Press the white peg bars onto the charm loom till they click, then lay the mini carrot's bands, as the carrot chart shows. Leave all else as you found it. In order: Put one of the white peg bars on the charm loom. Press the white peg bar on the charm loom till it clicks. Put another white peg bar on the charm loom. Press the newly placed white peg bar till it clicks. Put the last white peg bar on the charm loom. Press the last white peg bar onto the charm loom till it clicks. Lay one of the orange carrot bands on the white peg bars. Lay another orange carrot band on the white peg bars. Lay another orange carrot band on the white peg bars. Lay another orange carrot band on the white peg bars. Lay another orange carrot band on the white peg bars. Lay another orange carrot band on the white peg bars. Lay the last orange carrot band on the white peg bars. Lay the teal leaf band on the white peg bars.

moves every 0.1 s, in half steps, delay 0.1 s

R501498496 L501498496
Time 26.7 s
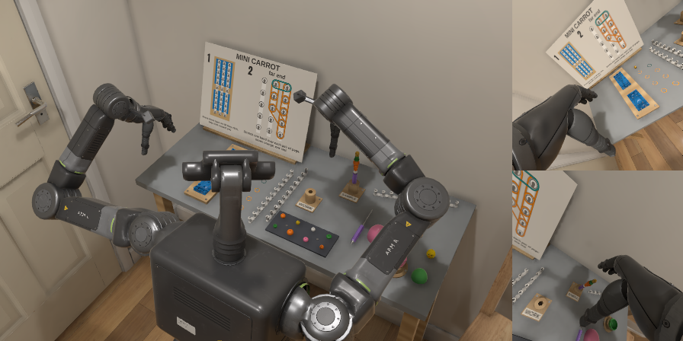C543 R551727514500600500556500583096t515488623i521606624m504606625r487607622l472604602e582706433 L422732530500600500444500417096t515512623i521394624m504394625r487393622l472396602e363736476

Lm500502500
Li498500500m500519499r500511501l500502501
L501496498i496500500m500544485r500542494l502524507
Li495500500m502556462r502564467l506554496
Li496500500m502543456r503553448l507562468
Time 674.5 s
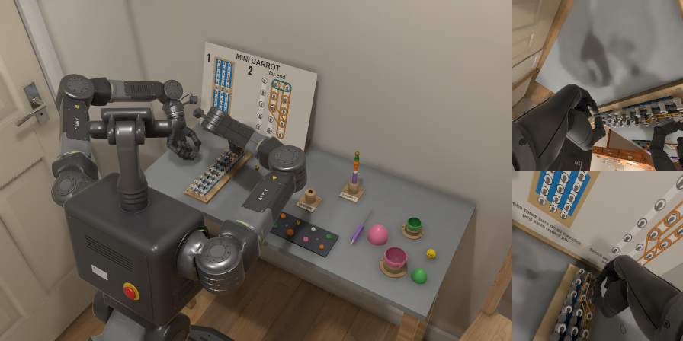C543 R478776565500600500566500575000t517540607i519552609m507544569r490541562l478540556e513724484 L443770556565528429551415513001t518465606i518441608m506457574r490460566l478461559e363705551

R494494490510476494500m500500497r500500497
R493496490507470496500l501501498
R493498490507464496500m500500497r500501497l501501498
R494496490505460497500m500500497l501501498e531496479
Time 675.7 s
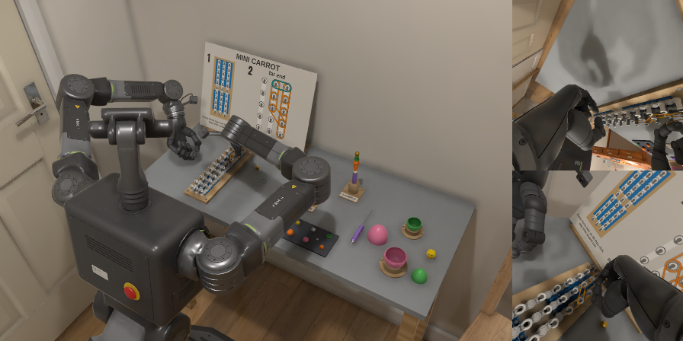C543 R476776564501600509502491600000t518541607i519552608m507545563r490543556l478542551e527725474 L443770556565528429551415513001t518465606i518441608m506457574r490460566l478461559e363705551

R495496495501458502500
R495496495501458502500
R495496495502456501500t501505497
R495496495500456500500
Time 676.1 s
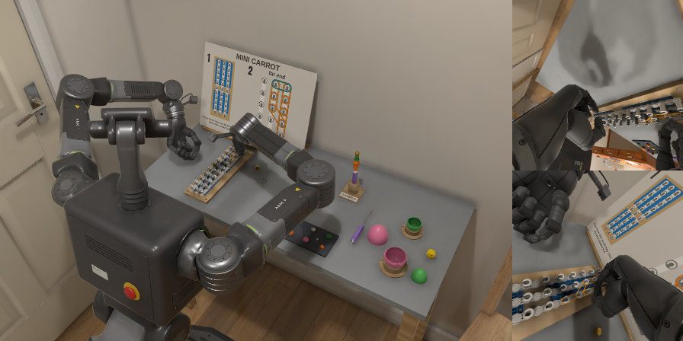C543 R476776564498600508474492596000t517541607i519552608m507545563r490543556l478542551e530726472 L443770556565528429551415513001t518465606i518441608m506457574r490460566l478461559e363705551

R493496494499458502500
R493496494501458502500
R493496494502458501500
R493496494502458501500
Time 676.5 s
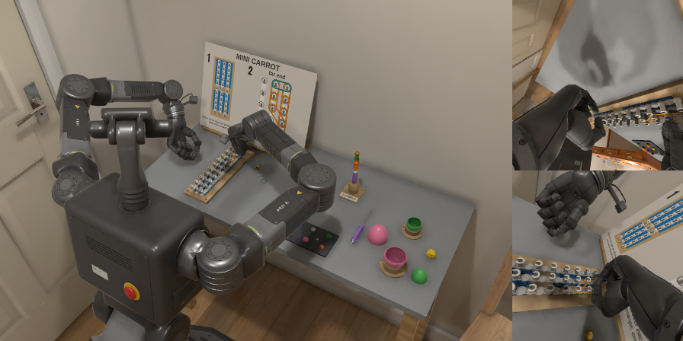C543 R475776563495600507448492585000t518541607i519552608m507545563r490543556l478542551e530730472 L443770556565528429551415513001t518465606i518441608m506457574r490460566l478461559e363705551

R491496493500458500500
R493498494499460502500
R493496494499464502500e479510517
R493496494500472500500
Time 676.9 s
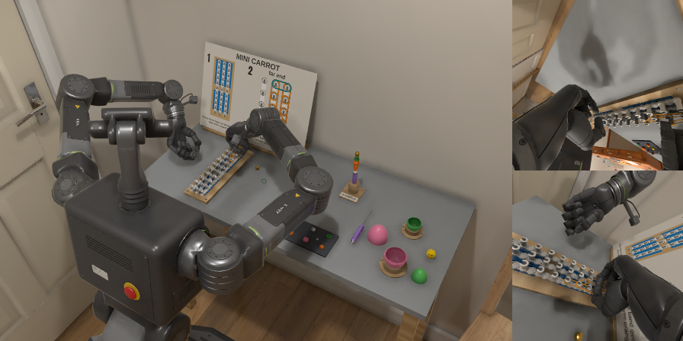C543 R475776563494600506427491567000t518541607i519552608m507545563r490543556l478542551e527734474 L443770556565528429551415513001t518465606i518441608m506457574r490460566l478461559e363705551

R496496493500482500500
hold
hold
R495496495
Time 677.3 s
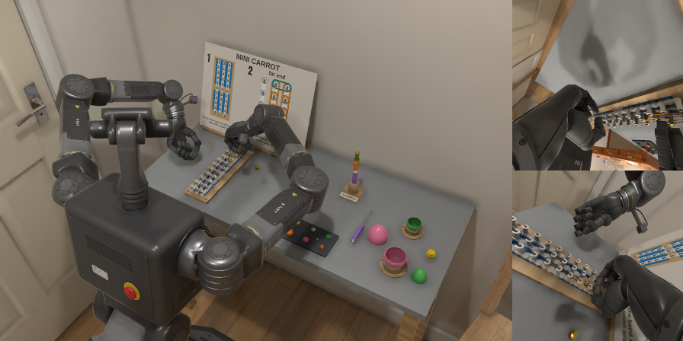C543 R475776563493600505418491557000t518541607i519552608m507545563r490543556l478542551e525735476 L443770556565528429551415513001t518465606i518441608m506457574r490460566l478461559e363705551

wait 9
R495498495502500501500
R495500495501500502500
R498502493501500502500
R498502493501500502500
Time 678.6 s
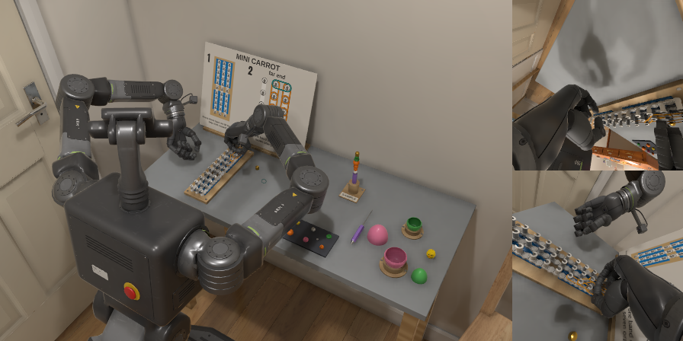C543 R474776563492600505419491557000t518541607i519552608m507545563r490543556l478542551e525735476 L443770556565528429551415513001t518465606i518441608m506457574r490460566l478461559e363705551

R498502493503500503500
R495502495
R497502495
R495500495
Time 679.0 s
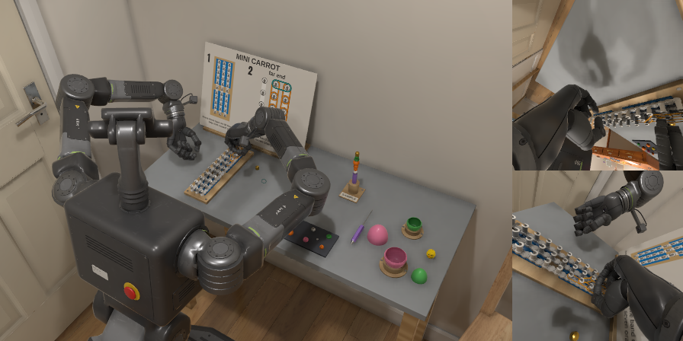C543 R475777563490599507419488558000t518541607i519552608m507545563r490543556l478542551e526736475 L443770556565528429551415513001t518465606i518441608m506457574r490460566l478461559e363705551

hold
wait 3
R496500493501498502500
hold
R498500493501500502500
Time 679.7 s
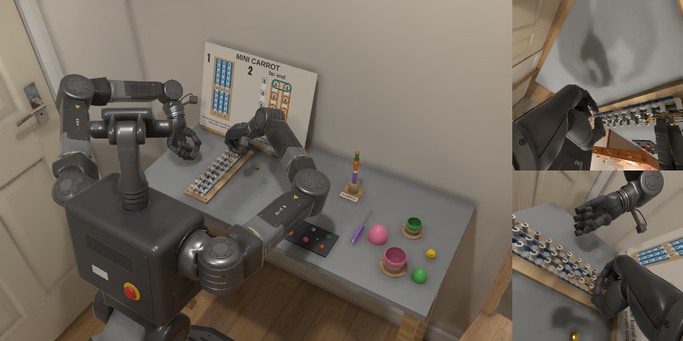C543 R474777563490599507419488557000t518541607i519552608m507545563r490543556l478542551e526737475 L443770556565528429551415513001t518465606i518441608m506457574r490460566l478461559e363705551

R496500493501500502500
R498502491
hold
hold
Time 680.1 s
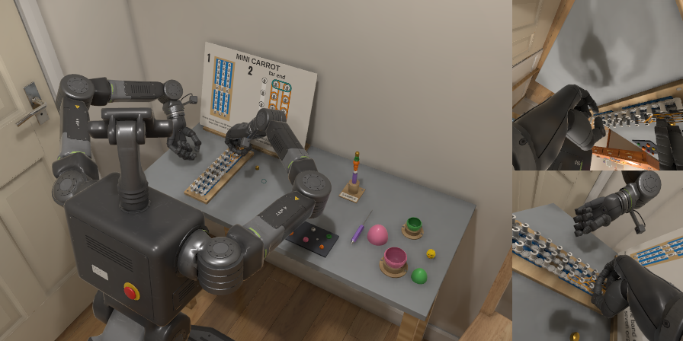C543 R475777563488599508419486557000t518541607i519552608m507545563r490543556l478542551e526738474 L443770556565528429551415513001t518465606i518441608m506457574r490460566l478461559e363705551

R498500491
R498500491501500502500
R498500491
R498500491
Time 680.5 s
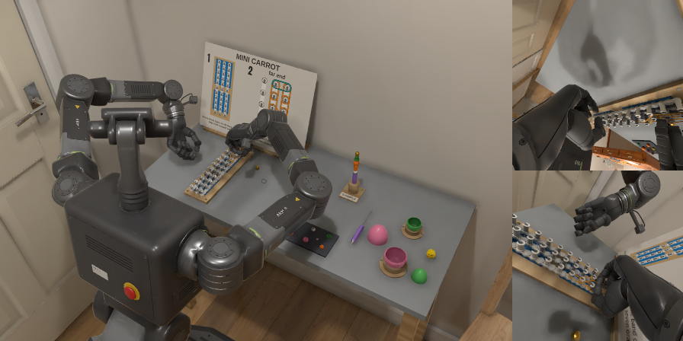C543 R475777563488599509419485557000t518541607i519552608m507545563r490543556l478542551e527738474 L443770556565528429551415513001t518465606i518441608m506457574r490460566l478461559e363705551

R500500492
R500500492501498502500
R503500490
R503498488501500502500
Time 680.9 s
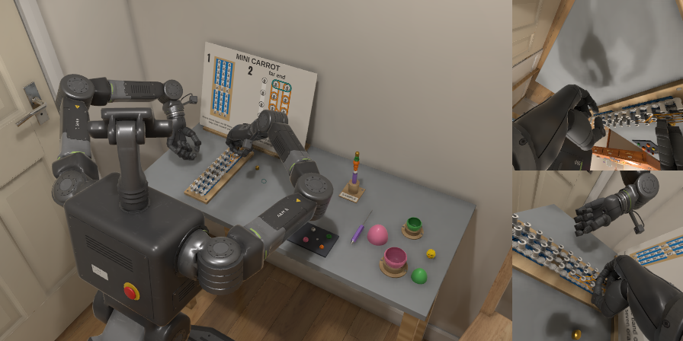C543 R475777563487599509419484557000t518541607i519552608m507545563r490543556l478542551e527739473 L443770556565528429551415513001t518465606i518441608m506457574r490460566l478461559e363705551

R505498489501500502500
R505500489501500502500
R506502487503500505500
R506500487503500505500
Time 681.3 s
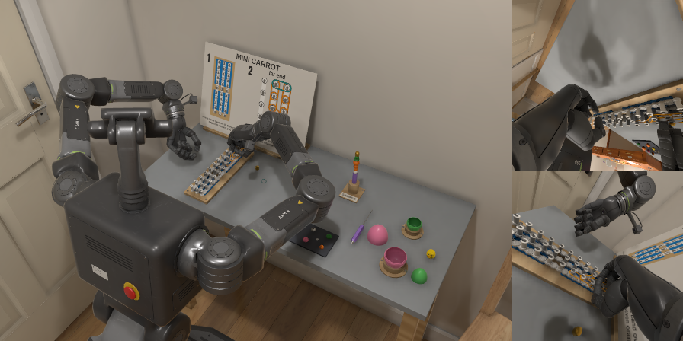C543 R476777562485598511420482557000t518541607i519552608m507545563r490543556l478542551e528740472 L443770556565528429551415513001t518465606i518441608m506457574r490460566l478461559e363705551

R506502487505500505500
R505500489504498507500
R505500489504498507500
R507500490504500507500
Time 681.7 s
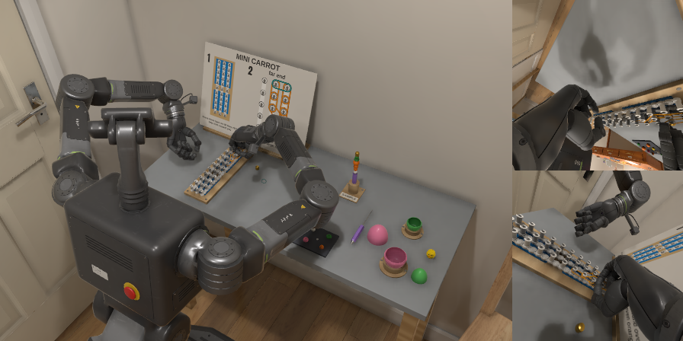C543 R477777561481597513420477556000t518541607i519552608m507545563r490543556l478542551e530742470 L443770556565528429551415513001t518465606i518441608m506457574r490460566l478461559e363705551

R505500489505500505500
R505500489
R502498492501500502500
hold
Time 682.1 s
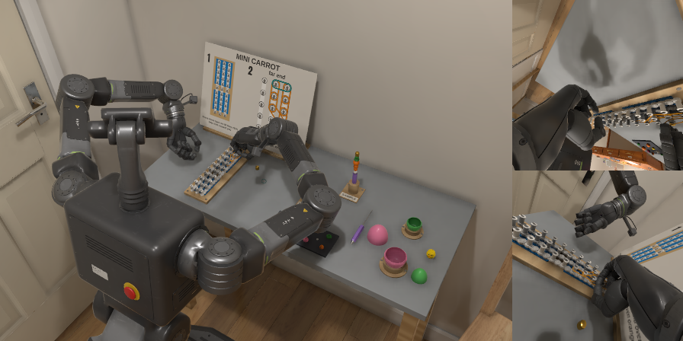C543 R478778560478596516421473555000t518541607i519552608m507545563r490543556l478542551e531744468 L443770556565528429551415513001t518465606i518441608m506457574r490460566l478461559e363705551

hold
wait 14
R505500491504500507500
R509502490511500513500
R513504491514500518500
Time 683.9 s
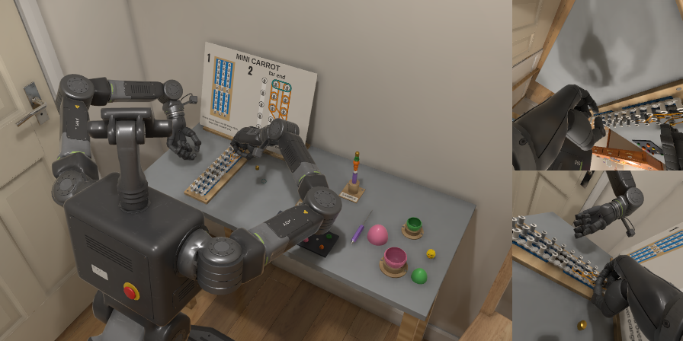C543 R478778560474595517422469555000t518541607i519552608m507545563r490543556l478542551e532745467 L443770556565528429551415513001t518465606i518441608m506457574r490460566l478461559e363705551

R510502493514500518500
R510502494510500515500
R509502498507500510500
R510500501
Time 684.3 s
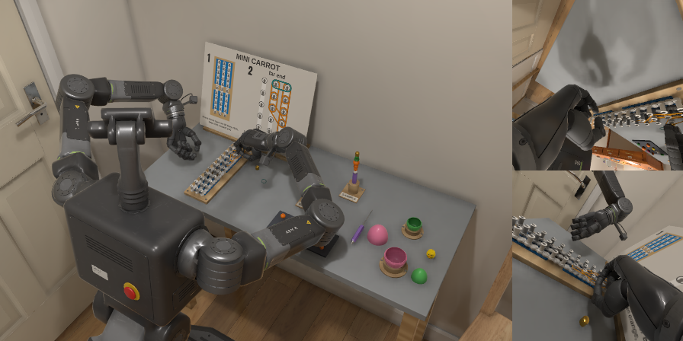C543 R480778560464590525426457552000t518542607i519552608m507545563r490543556l478542551e533752463 L443770556565528429551415513001t518465606i518441608m506457574r490460566l478461559e363705551

R510500501503500503500e497500503
R510500503501500502500
R512500503501500502500
R509500505501500502500
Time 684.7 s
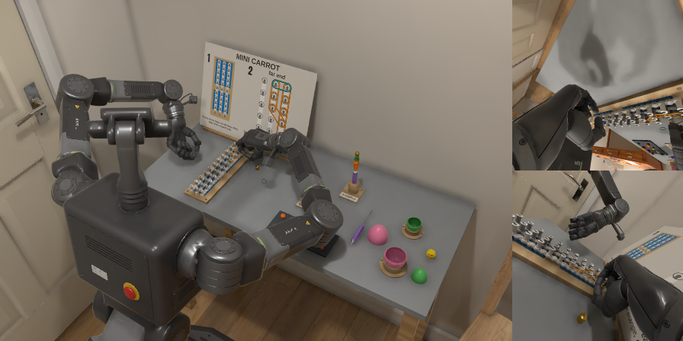C543 R481778562462589526427454551000t518542607i519552608m507545563r490543556l478542551e532753463 L443770556565528429551415513001t518465606i518441608m506457574r490460566l478461559e363705551

R509502505
R507502506
R506500508
R506500508
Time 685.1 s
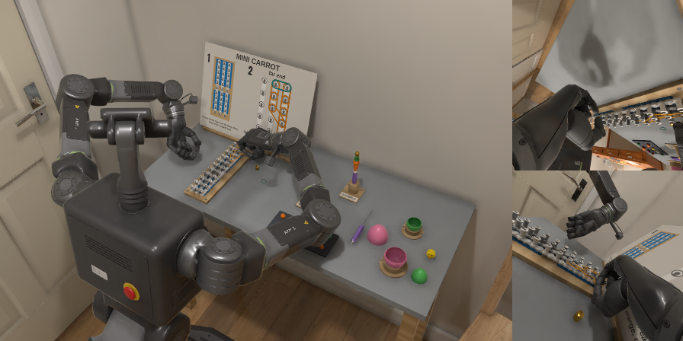C543 R482779564461588527428453551000t518542607i519552608m507545563r490543556l478542551e531753464 L443770556565528429551415513001t518465606i518441608m506457574r490460566l478461559e364705551

R507500506
hold
hold
R504498499
hold
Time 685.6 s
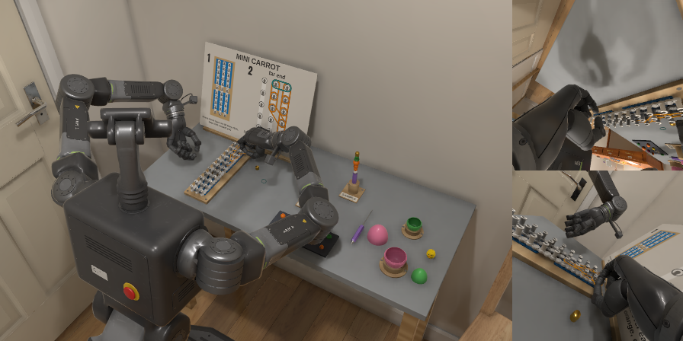C543 R482779565461588527428453551000t518542607i519552608m507545563r490543556l478542551e529753466 L443770556565528429551415513001t518465606i518441608m506457574r490460566l478461559e364705551

hold
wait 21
R502500499499500498500t500501498i500498498m499500502r500499502l500499501
R501500498t500495499i499505499m500497504r500498506l500499503
R501498498499500498500t500490501i499510500m499499509r500499506l501498507
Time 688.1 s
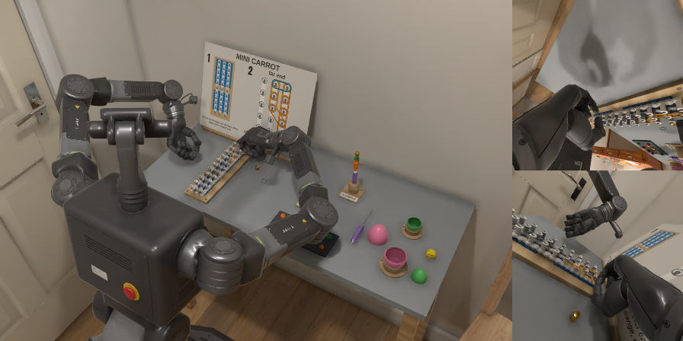C543 R482779565462589526427454551000t518541607i519552608m507545563r490543556l478542551e529753466 L443770556565528429551415513001t518465606i518441608m506457574r490460566l478461559e364705551

R501498498497500495500t500490500i499510500m500499508r500498508l501498505
R500496500496500493500t500494500i499508499r500499505l500499503
R498494499496500493500i499504499l500500502
R496494499497500495500m500500502r500500502l500500502
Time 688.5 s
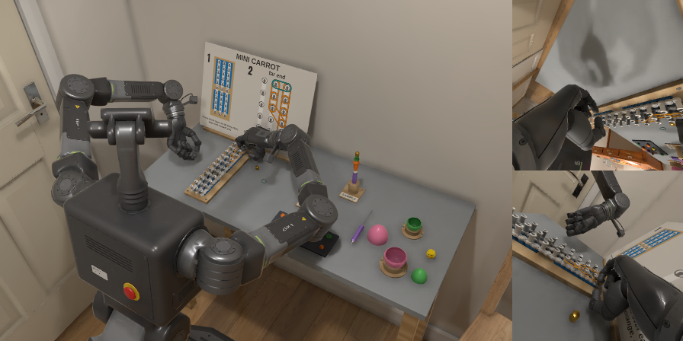C543 R482780565465590524426457552006t517532606i518563608m506543572r490540565l479540557e529752467 L443770556565528429551415513001t518465606i518441608m506457574r490460566l478461559e364705551

R496496499497500495500i500499500r500500501
R496496499497500495500
R498496499497500495500i500498500l500499501
R496496499497500497500
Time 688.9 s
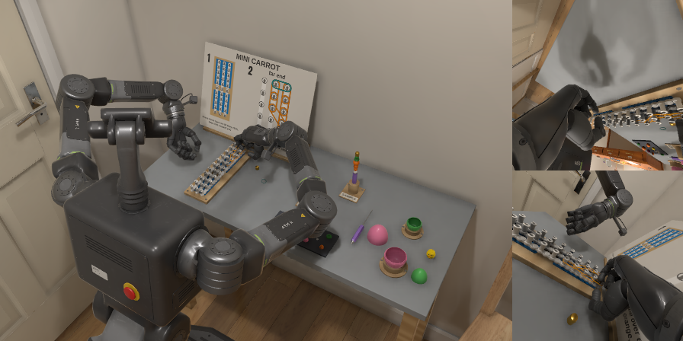C543 R481779566468592522424461553007t518532606i518564607m506543574r490540566l478540559e529749469 L443770556565528429551415513001t518465606i518441608m506457574r490460566l478461559e364705551

R496496501497500497500
hold
R496496499499500496500
R498496499
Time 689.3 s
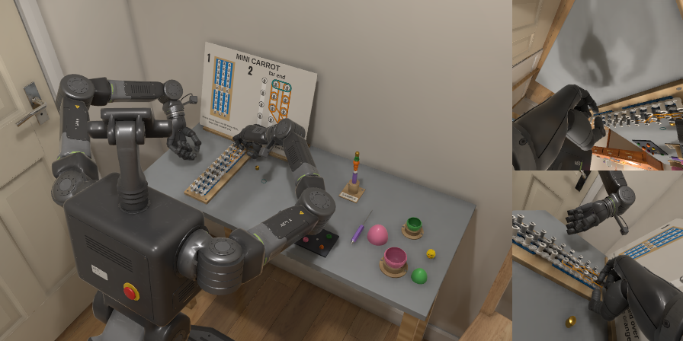C543 R480779566470593520424464553007t518532606i518563607m506543574r490540566l478539560e528748470 L443770556565528429551415513001t518465606i518441608m506457574r490460566l478461559e363705551

R498496499499500498500
hold
hold
hold
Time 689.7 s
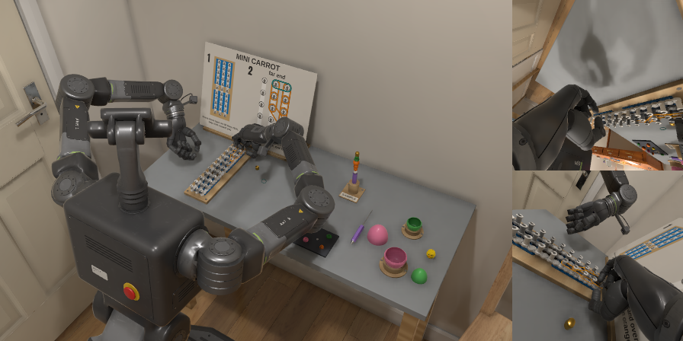C543 R480779566472594519423466554007t518532606i518563607m506543574r490540566l478539560e527747471 L443770556565528429551415513001t518465606i518441608m506457574r490460566l478461559e363705551

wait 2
R501486496
R501476496t500502499i500498499m500501499r500500499l501501499
R501468498t500501500i500498500m500501500r499500500l501500500
R499470496500502500500i500499500r500500499
R502474492497506497500t500503499i500497499m500500498r500500498l500500499
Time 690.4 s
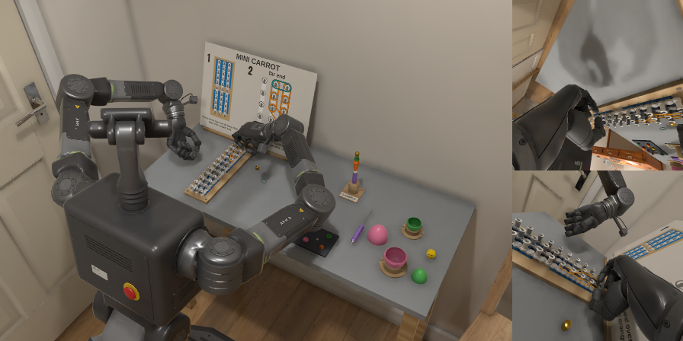C543 R480775566472594519423466554005t518533606i518562607m506544573r490540566l479539559e528746471 L443770556565528429551415513001t518465606i518441608m506457574r490460566l478461559e363705551

R506482485493514494500t500499500i500500501m500500501r501500500l500500501e522474487
R509488475490522493500t500502499i500498499m500500499r500500499l500500499e531468479
R513492468488528490500t500499501i500500501m500500502r500500501l500500501
R514492464484532489500t500502500i500497499m500500499r500500499l500500499
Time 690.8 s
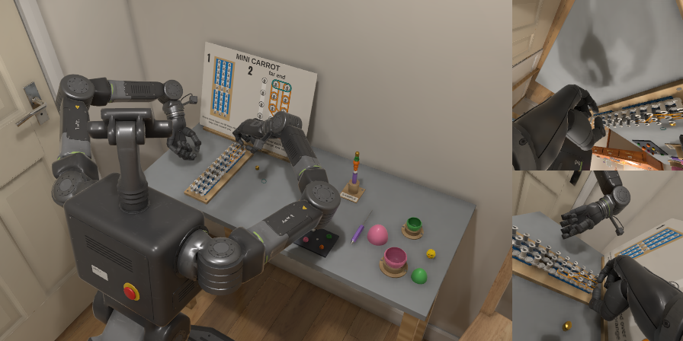C543 R481772564477596518427471562004t518533605i518561607m506544573r490540565l479539559e532741468 L443770556565528429551415513001t518465606i518441608m506457574r490460566l478461559e363705551

R514494464485534487500t500499501i500501501m500500501r500500501l500500501
R513494466485534487500i500500501
R513494466485534487500i500501501
R516494465482536489500
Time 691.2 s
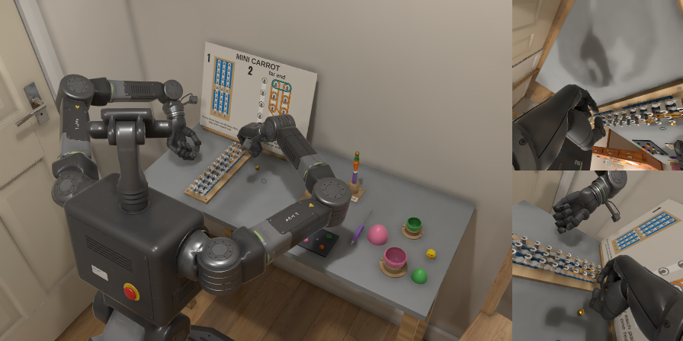C543 R485771557488599512441483579004t518534606i518561608m507544574r490540566l478539560e538732463 L443770556565528429551415513001t518465606i518441608m506457574r490460566l478461559e363705551

R516494465482536489500e507450490
R516498463486536490500
R518504459490538491500
R521516454495540496500
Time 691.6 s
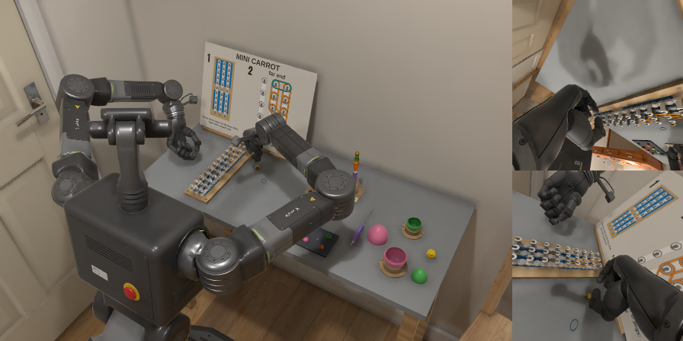C543 R488771551498600503462496592004t518533606i518561608m506544574r490540566l478539560e540723460 L443770556565528429551415513001t518465606i518441608m506457574r490460566l478461559e364705551

R526522451500540500500
R525528449502538501500
R522526450502538501500
R518520459502532501500e513506477
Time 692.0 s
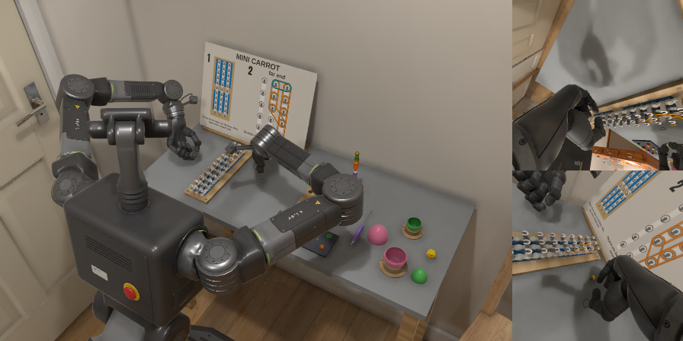C543 R493775541500600502488498599004t518533606i518561608m506544574r490540566l478539560e544722453 L443770556565528429551415513001t518465606i518441608m506457574r490460566l478461559e364705551

R515516469502526501500e509504484
R509508482502514501500
R502502492
hold
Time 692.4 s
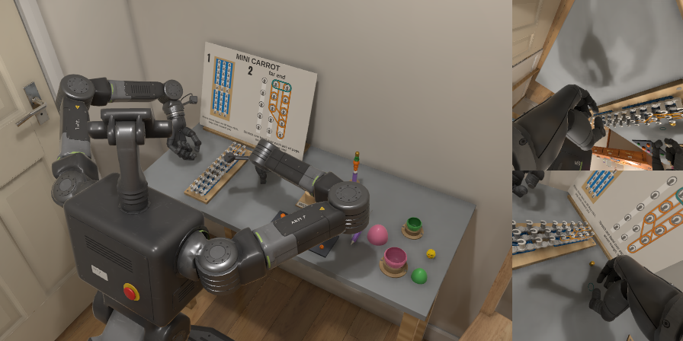C543 R496779535500600504506496600004t518533606i518561608m506544574r490540566l478539560e547723449 L443770556565528429551415513001t518465606i518441608m506457574r490460566l478461559e364705551

hold
hold
R499508498
R499520498
R499528498
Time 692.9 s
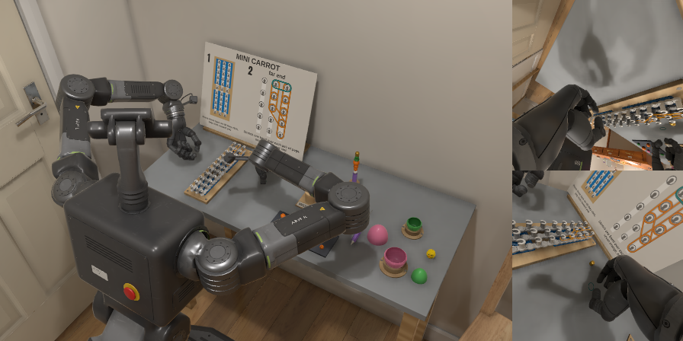C543 R496779535500600504506496600004t518533606i518561608m506544574r490540566l478539560e547724449 L443770556565528429551415513001t518465606i518441608m506457574r490460566l478461559e364705551

R499526498
R499518498
R501510498
R501506498
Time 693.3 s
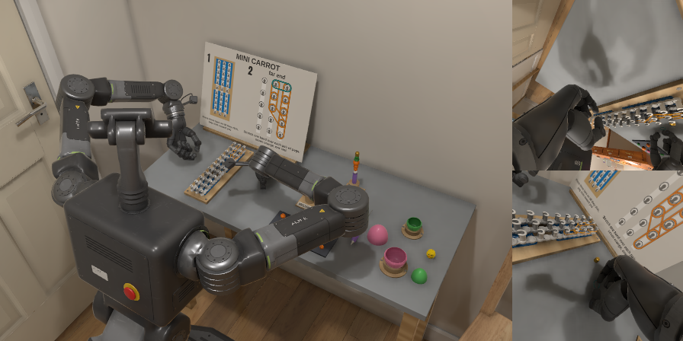C543 R495785535500600504506496600004t518533606i518561608m506544574r490540566l478539560e546727449 L443770556565528429551415513001t518465606i518441608m506457574r490460566l478461559e364705551

R501506498
R501506498
R501504498
R501502498
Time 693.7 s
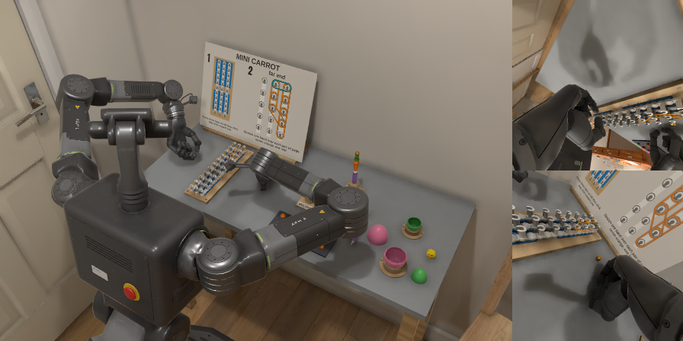C543 R496786535500600504506496600004t518533606i518561608m506544574r490540566l478539560e546728449 L443770556565528429551415513001t518465606i518441608m506457574r490460566l478461559e364705551

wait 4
Rt500505500i500495500
hold
hold
R499502496i501495500
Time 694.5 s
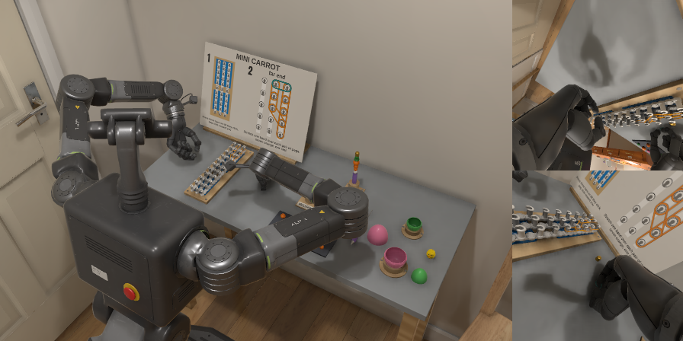C543 R496787536500600504506496600000t518536606i518558608m507544574r490540566l478539560e546728449 L443770556565528429551415513001t518465606i518441608m506457574r490460566l478461559e364705551

Ri501495500
Rt500501500i501495500
Rt500502500i501495499
Rt500503500i500495499
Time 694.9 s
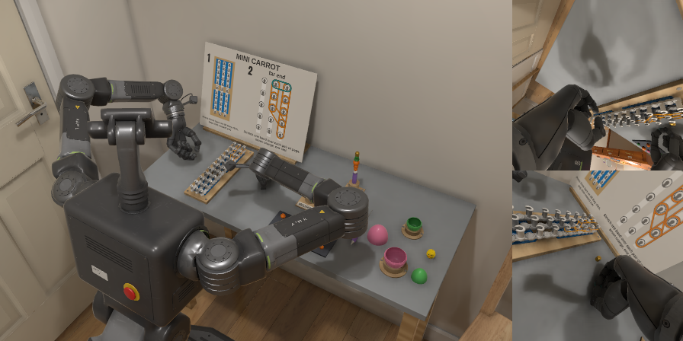C543 R496787536500600504506496600000t518538606i519554608m507544574r490540566l478539560e546728449 L443770556565528429551415513001t518465606i518441608m506457574r490460566l478461559e364705551

Rt500504500i499500500
Rt500504500
Rt500504500
Rt500504500i500501500
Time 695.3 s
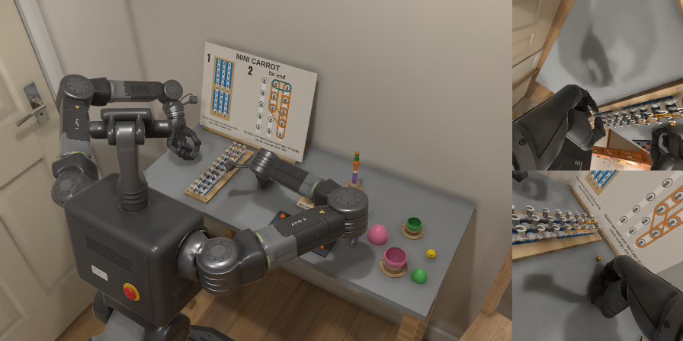C543 R496787535500600504506496600000t517541606i519553608m507544574r490540566l478539560e546728449 L443770556565528429551415513001t518465606i518441608m506457574r490460566l478461559e364705551

Rt500504500
Rt500504500
Rt500501499i500498499l501500499
Rt501503497i501495498m500500497r500501498l501500498
Rt501504497i501494497r500500497l501500497
Rm500500497
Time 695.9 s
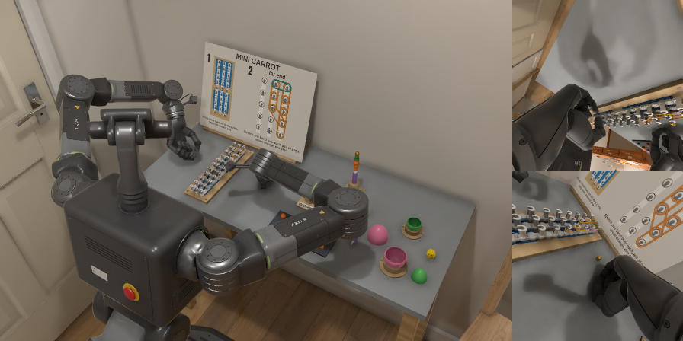C543 R496787535500600504506496600000t518543606i519554608m507544573r490540565l479539559e546728449 L443770556565528429551415513001t518465606i518441608m506457574r490460566l478461559e364705551

Rm500500497r500500497l501500497
Rm500500497r500500497
Rm500500497l501500498
Rm500500497r500500497l500500498
Rm500500497l500500498
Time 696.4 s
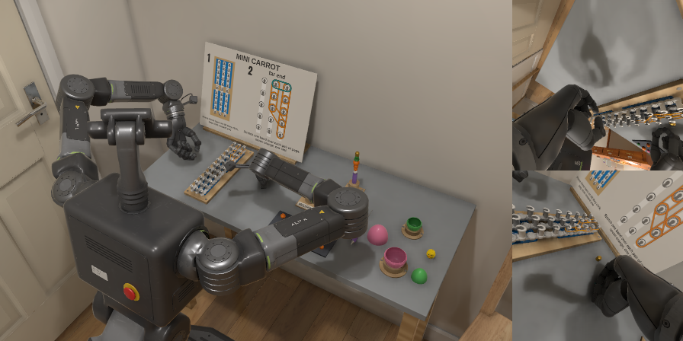C543 R496787535500600504506496600000t518543606i519553607m507544568r491540561l480539555e546728449 L443770556565528429551415513001t518465606i518441608m506457574r490460566l478461559e364705551

Rm500500497r500500497l500500498
Rm500500497r500501498l500501498
hold
Rm500501498r499501499
Rt501504498i501496498r499501499l500501499
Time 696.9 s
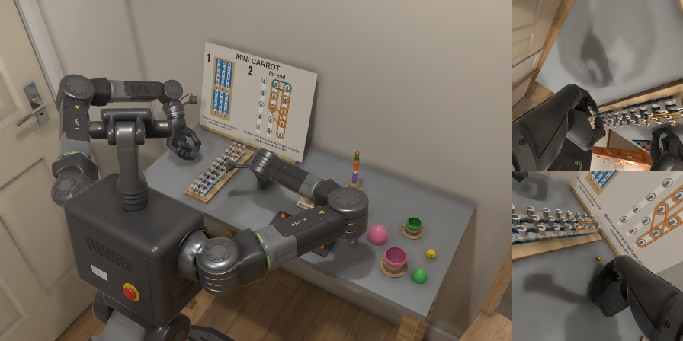C543 R496787535500600504506496600000t518543606i519553607m507544564r491541557l479540552e546728449 L443770556565528429551415513001t518465606i518441608m506457574r490460566l478461559e364705551

R501496498m500501500r499502499
R501490498t500503499i500497499m500500501r500501500l500501500
R501482498m500499503r500501502l500500502
R499474498t500502499i500498499r500500502
R499464496m500499503r500499503l500499502
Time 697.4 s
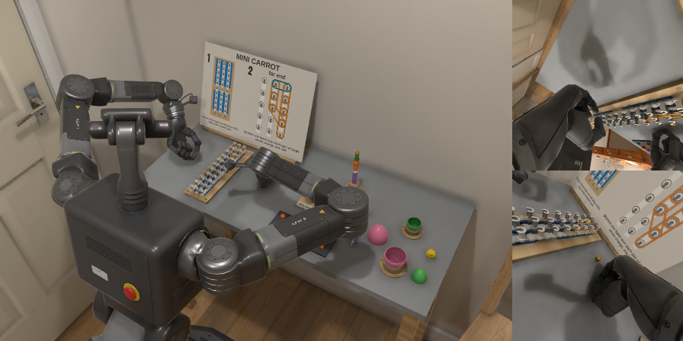C543 R496785535500600504506496600000t517543607i519554608m507545564r490542557l478541552e546727449 L443770556565528429551415513001t518465606i518441608m506457574r490460566l478461559e364705551

R501456496m500500503l501499502e501470498
R501452498
R501454498r500500501
R499470498m500500501r500500501l500500501
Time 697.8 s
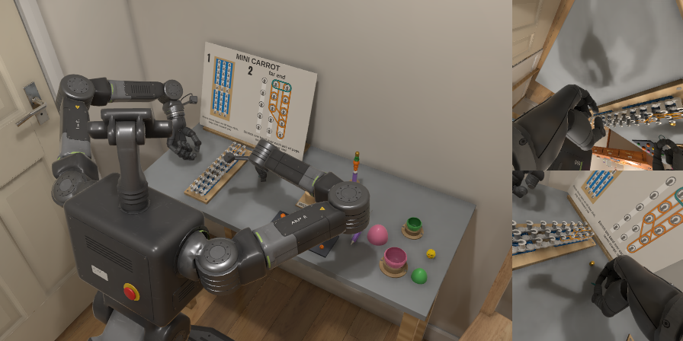C543 R496778535500600504506496600000t517543607i519554608m507544568r490541560l479540555e547722449 L443770556565528429551415513001t518465606i518441608m506457574r490460566l478461559e364705551

R501486498r500500501
Rm500500501l500500501
Rr500500501
hold
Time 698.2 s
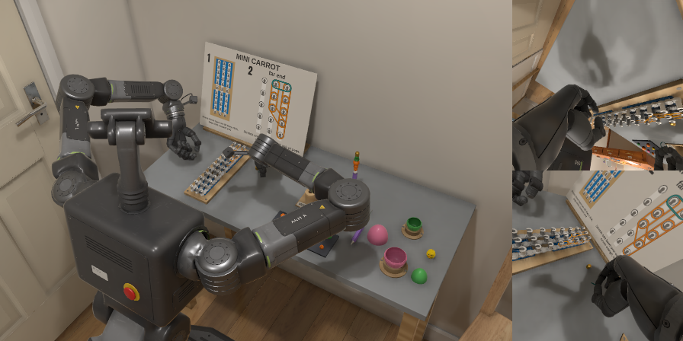C543 R496774535500600504506496600000t517543607i519554608m507544569r490541561l479540556e547721449 L443770556565528429551415513001t518465606i518441608m506457574r490460566l478461559e363705551

hold
hold
Rm499500501
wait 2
R493494509498500499500
R486488529496500499500
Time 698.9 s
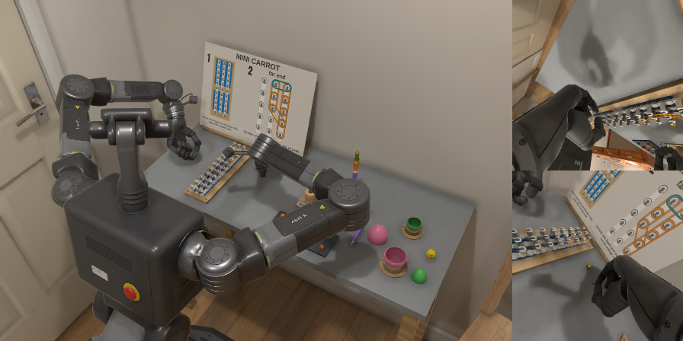C543 R496774535500600504506496600000t517543607i519554608m506544570r490541562l479540556e547721449 L443770556565528429551415513001t518465606i518441608m506457574r490460566l478461559e364705551

R472484555496500501500
R464484577496500501500
R456488590e439492585
R452492599
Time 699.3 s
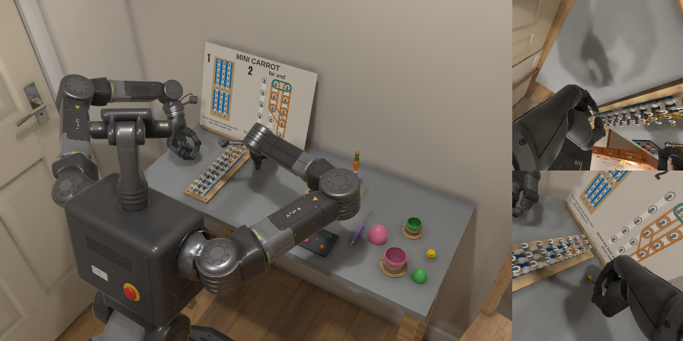C543 R491772545499600500506500600000t517543607i519554608m506544570r490541562l479540556e541720459 L443770556565528429551415513001t518465606i518441608m506457574r490460566l478461559e364705551

R453498593
R459498582
R470500564
R479500546
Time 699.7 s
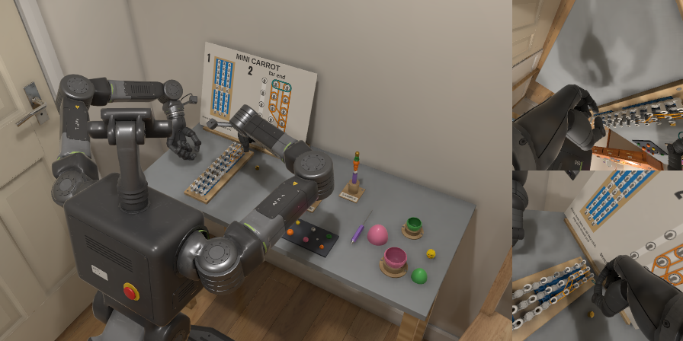C543 R482771564500600499506501600000t517543607i519554608m506544570r490541562l479540556e527720474 L443770556565528429551415513001t518465606i518441608m506457574r490460566l478461559e363705551

R484502535
R486504529
R488504520
R495502509
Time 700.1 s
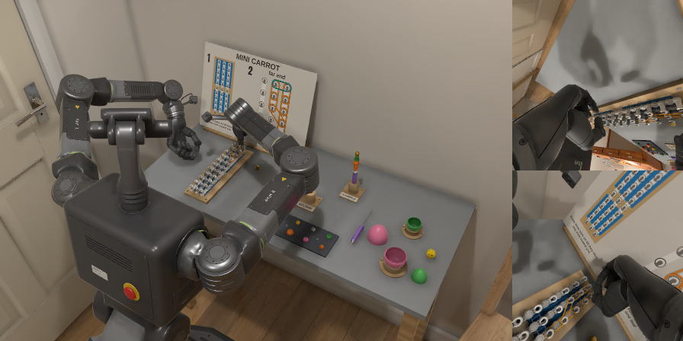C543 R478772572499600500506500600000t517543607i519554608m506544570r490541562l479540556e519721480 L443770556565528429551415513001t518465606i518441608m506457574r490460566l478461559e364705551

hold
hold
hold
hold
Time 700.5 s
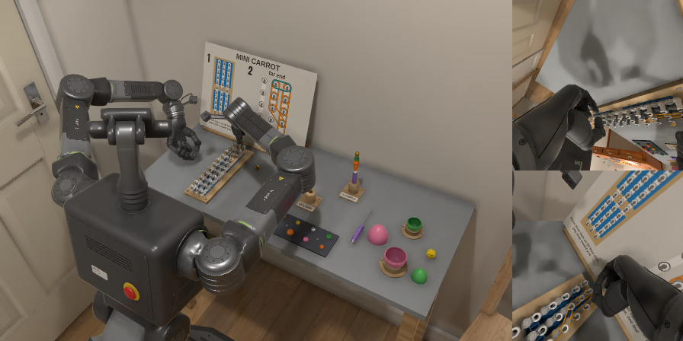C543 R477773574500600500506500600000t517543607i519554608m506544570r490541562l479540556e518722481 L443770556565528429551415513001t518465606i518441608m506457574r490460566l478461559e363705551

hold
R499502496
R499508496
R499512496e498500501
R501512496
R500506494
